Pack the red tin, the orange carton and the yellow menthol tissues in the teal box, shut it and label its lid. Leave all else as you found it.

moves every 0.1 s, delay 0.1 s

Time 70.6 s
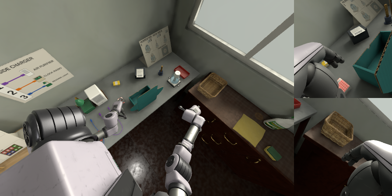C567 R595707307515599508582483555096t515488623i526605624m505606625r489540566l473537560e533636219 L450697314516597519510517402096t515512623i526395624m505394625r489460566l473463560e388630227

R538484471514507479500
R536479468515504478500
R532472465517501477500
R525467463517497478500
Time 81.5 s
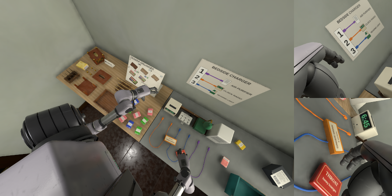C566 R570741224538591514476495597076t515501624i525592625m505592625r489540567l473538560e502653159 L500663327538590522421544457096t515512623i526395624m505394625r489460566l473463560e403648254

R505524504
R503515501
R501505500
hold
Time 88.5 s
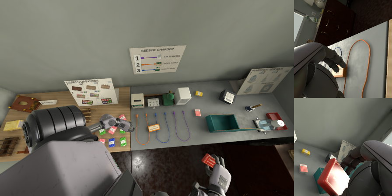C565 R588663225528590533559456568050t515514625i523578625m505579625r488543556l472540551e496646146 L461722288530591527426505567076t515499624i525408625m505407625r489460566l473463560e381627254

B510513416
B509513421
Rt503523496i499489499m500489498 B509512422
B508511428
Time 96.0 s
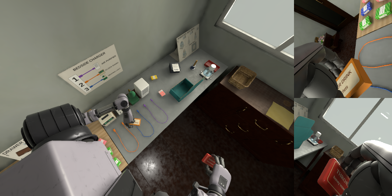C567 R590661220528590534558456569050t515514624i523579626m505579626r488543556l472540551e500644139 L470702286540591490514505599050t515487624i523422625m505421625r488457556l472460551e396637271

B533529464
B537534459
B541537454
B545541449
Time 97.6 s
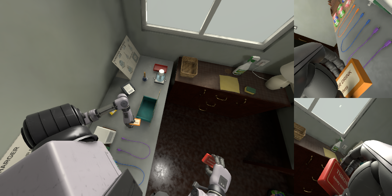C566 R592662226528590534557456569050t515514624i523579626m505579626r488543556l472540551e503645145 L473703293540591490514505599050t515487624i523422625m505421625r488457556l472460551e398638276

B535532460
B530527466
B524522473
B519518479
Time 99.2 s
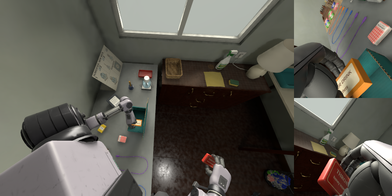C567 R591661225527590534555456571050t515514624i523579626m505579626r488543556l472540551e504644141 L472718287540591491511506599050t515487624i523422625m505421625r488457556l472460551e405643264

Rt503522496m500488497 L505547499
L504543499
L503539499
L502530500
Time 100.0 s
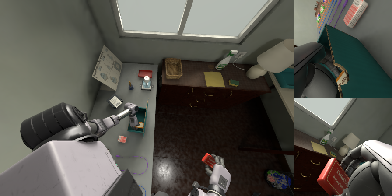C567 R591661225527590534555456571050t516514624i523579626m505579626r488543556l472540551e504644141 L474745287540591491510505599052t514488625i523421626m505421626r488457556l472460551e427650266

Li500499500m500499500
Rt501523496 Lt501500500i500499500m500499500
Lt500502500i500497500m500497500
Lt500506500i501493500m500494500r500501503l500501502
Lm500493500r500502506l501502505
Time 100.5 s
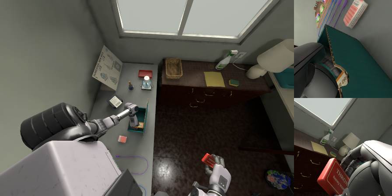C567 R591661225527590535555456571050t516514624i523579626m505579626r488543556l472540551e504644141 L474745287540591491510505599056t515490624i524419626m505418626r488457556l472460551e426650265

L500500500t500503500m500494499r500503506l501502506
Lm500496499r500501506l500501505
Lr500500504l500500503
Lr500500503l500500502
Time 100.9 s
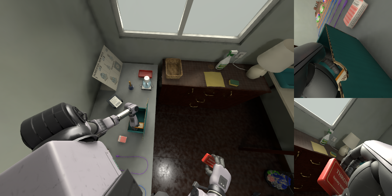C567 R591661225527590535555456571050t515514624i523579626m505579626r488543556l472540551e504644141 L474745287540591491510505599067t515494624i524413626m505411625r489460563l473462557e426650265

hold
Lm500501500r500500501
L500497500
L499479500
L498459501m500501500
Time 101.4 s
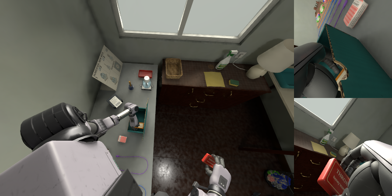C567 R591661225527590535555456571050t515514624i523579626m505579626r488543556l472540551e504644141 L474745287540591491510505599067t515494624i524413626m505411625r489460566l473462559e426650265

L495448501
L495449500t500502500i500497500m500498500
L495456500500497501500t500504500i500495500m500496500
L496467499500494502500
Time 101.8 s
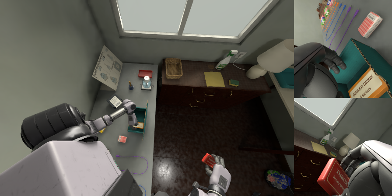C567 R591661225526590535555456571050t515514624i523579626m505579626r488543556l472540551e504644140 L473726287540591492510505599068t515495624i524412626m505411625r489460566l473462559e413646262

L498481498501489503500
L500493498502485505500
L500499497502482506500
L501500498502482505500
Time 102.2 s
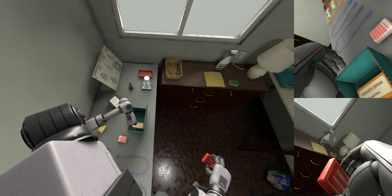C567 R591661225527590535555456571050t515514624i523579626m505579626r488543556l472540551e504644140 L472717287535594499496503600075t515498624i525408626m505408625r489460566l473462559e404643260

L500500498502482505500
L499500498502483505500
L498499498502482505500
L497499499502482505500
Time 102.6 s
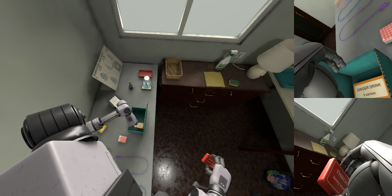C567 R591661225527590535555456571050t515514624i523579626m505579626r488543556l472540551e504644141 L471717287527596510470499596075t515498624i525408626m505408625r489460566l473462559e401641255

Rt500522496i500489498 L497498500501482504500
L497498500501482504500
L497498500501482504500
L496498499501482504500
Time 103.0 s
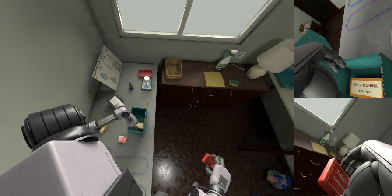C567 R591661225527590535555456571050t514514624i523578625m505579626r488543556l472540551e504644141 L470716287517597517447495584075t515498624i525408626m505408625r489460566l473462559e398639249

L495498500500482504500
Rt503523496i500489499 L495498501500482504500
L495497501500481503500
L494497500500481503500
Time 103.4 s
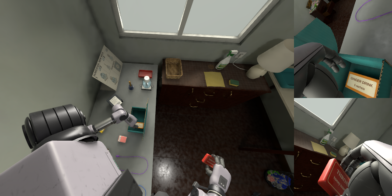C567 R591661225527590535555456571050t514514624i523578625m505579626r488543556l472540551e504644141 L467716287506598520427491568075t515498624i525408626m505408625r489460566l473462559e396637244

L492497501500482503500
L492497502500482503500
L492497501500482503500
L492497501500481503500
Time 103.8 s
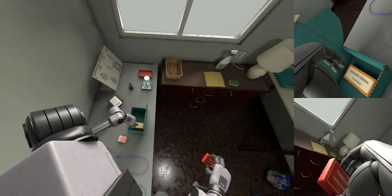C567 R591661225527590535555456571050t515514624i523578626m505579626r488543556l472540551e504644141 L464714288496598519412488546075t515498624i525408626m505408625r489460566l473462559e393634239

L491497501500481503500
L490497502500482503500
L490497501500482503500
L490497501500482502500
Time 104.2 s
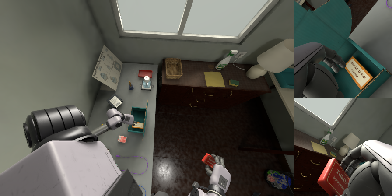C567 R591661225527590535555456571050t515514624i523578626m505579626r488543556l472540551e504644140 L460713288487598516404484521075t515498624i525408626m505408625r489460566l473462559e392631234

L489497501500482502500
L488497501500482503500
L488497501500481503500
L487498500500482503500
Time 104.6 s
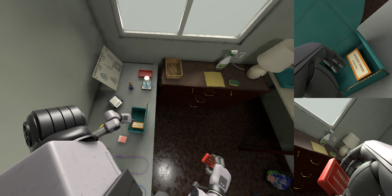C567 R591661225527590535555456571050t515514624i523578626m505579626r488543556l472540551e504644140 L455712288480597511402480495075t515498624i525408626m505408625r489460566l473462559e391629230

L486498501501482503500
L486498501501482504500
L487498500500482504500
L486498500500482504500
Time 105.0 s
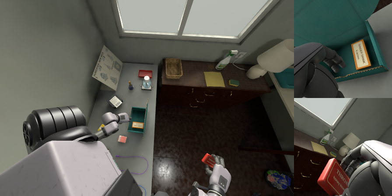C567 R591661225527590535555456571050t515514624i523578626m505579626r488543556l472540551e504644140 L449711288474596505408476469075t515498624i525408626m505408625r489460566l473462559e390626225

L485498500501482504500
L485498499501482504500
L485499499501482505500
L485500499501482505500
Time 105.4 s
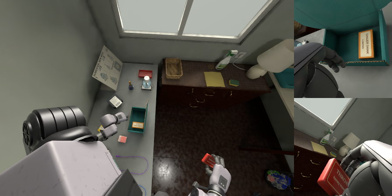C567 R591661225527590535555456571050t515514624i523578626m505579626r488543556l472540551e504644140 L443710288468595498420472446075t515498624i525408626m505408625r489460566l473462559e390624222

L485500499501482505500
L485499499502482505500
L486500499502482505500
L486501499502482504500
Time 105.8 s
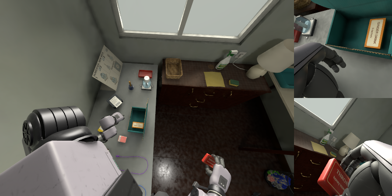C567 R591661225527590535555456571050t515514624i523578626m505579626r488543556l472540551e504644141 L436709287463592490439468427075t515498624i525408626m505408625r489460566l473462559e391623219

L486501499501482504500
L486501499501482504500
L487502499502482505500
L487503498503482505500
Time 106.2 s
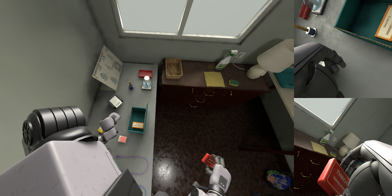C567 R591661225527590535555456571050t515514624i523578626m505579626r488543556l472540551e504644141 L431710286462591481462466414075t515498624i525408626m505408625r489460566l473462559e391623219

Rt503523496i500489498m499488497 L488503497503482504500
L487503497502482504500
L488503498502482504500
L488504498503482504500
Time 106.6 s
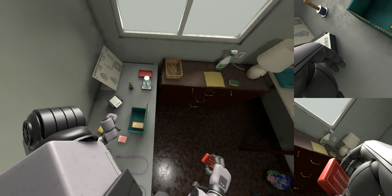C567 R591661225527590535555456571050t515514624i523578625m505579625r488543556l472540551e504644141 L425711285462589474488468406075t515498624i525408626m505408625r489460566l473462559e393624218

L489504497503482503500
L489505497503482503500
L489504498504482504500
L489505497504482504500
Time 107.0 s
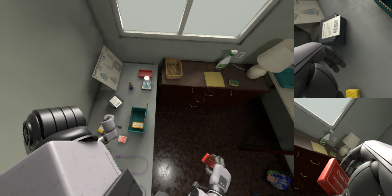C567 R591661225527590535555456571050t515514624i523578625m505578625r488543556l472540551e504644141 L420712283466589468515472405075t515498624i525408626m505408625r489460566l473462559e393625219

L489505496504482504500
L489505496504483504500
L489505496504483504500
L489506496504482504500
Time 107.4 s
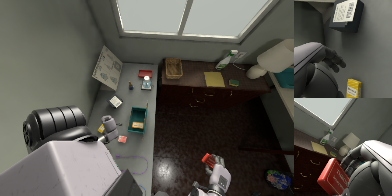C567 R591661225527590535555456571050t515514624i523578625m505578625r488543556l472540551e504644141 L416714282470589465540479411075t515498624i525408626m505408625r489460566l473462559e395627220

L489506496505483504500
L489506496505483504500
L489506495505483505500
L489505496505483505500
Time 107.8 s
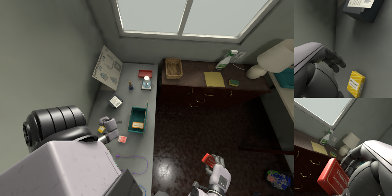C567 R591661225527590534555456571050t515514624i523578625m505578625r488543556l472540551e504644141 L411717280474590464562487423075t515498624i525408626m505408625r489460566l473462559e396629222

L489505495506483505500
L488505495506483506500
L489506495506483506500
L490505496505485505500
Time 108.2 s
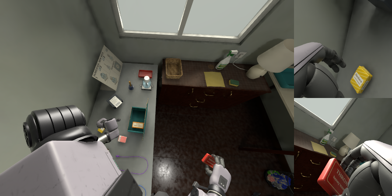C567 R591661225527590534555456571050t515514624i523578625m505578625r488543556l472540551e504644141 L407719278476591465580499440075t515498624i525408626m505408625r489460566l473462559e397631224

L493503497503490503500
hold
hold
hold
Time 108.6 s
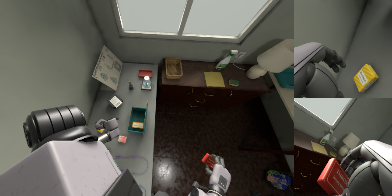C567 R591661225527590535555456571050t515514624i523578625m505578625r488543556l472540551e504644141 L404721276477591466588505453075t515498624i525408626m505408625r489460566l473462559e397632226

L489515503
L477530506
L471537507
L474535506
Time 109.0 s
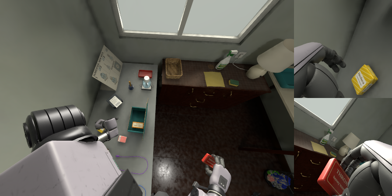C567 R591661225527590534555456571050t515514624i523578625m505578625r488543556l472540551e504644141 L400727278477591466588505453075t515498624i525408626m505408625r489460566l473462559e396633229

L482531503
L488527500501501500500
Rt501523496i500489499 L494524497
L497521495
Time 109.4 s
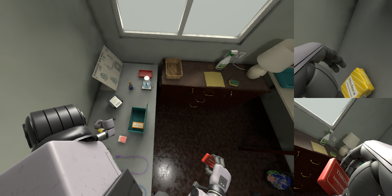C567 R591661225527590534555456571050t515514624i523578625m505578625r488543556l472540551e504644141 L391740279476591466588505452075t515498624i525408626m505408625r489460566l473462559e398636236

L499514497
hold
hold
Lt500499500i500501500m500502500
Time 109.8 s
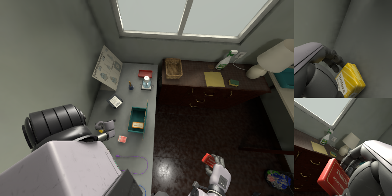C567 R591661225527590534555456571050t515514624i523578626m505579625r488543556l472540551e504644141 L390746278476591467588505452075t515498624i525408626m505408625r489460566l473462559e401639237

Lt500495500i500504500m500505500
Lt500492500i499508500m500509500
Lt500490500i499510500m500510500
Lt500489500i499510500m500511500
